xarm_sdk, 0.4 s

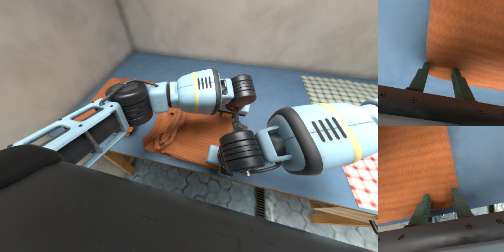R 376 -53 823, 25 1 -97, 0 -100 -1, 42. L 601 -56 825, 38 0 -92, 0 100 0, 44. Base. Head 14 54. Camera 198 18 1257, 56 14 -81, 25 -97 0
right.set_servo_cartesian([375.9, -53.5, 823.4, -179.6, -14.4, -0.3])
right.set_gripper_position(322)
left.set_servo_cartesian([601.3, -56.4, 825.3, 179.9, 22.3, -179.9])
left.set_gripper_position(337)
base.move(0.0, 0.0, 0.0)
head.move(14.3, 54.5)

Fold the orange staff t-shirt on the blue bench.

right.set_servo_cartesian([376.7, -50.9, 820.3, -179.6, -14.5, -0.3])
right.set_gripper_position(246)
left.set_servo_cartesian([603.0, -53.9, 821.9, 179.9, 22.3, -179.9])
left.set_gripper_position(246)
base.move(0.1, 0.2, 0.0)
head.move(14.3, 54.3)
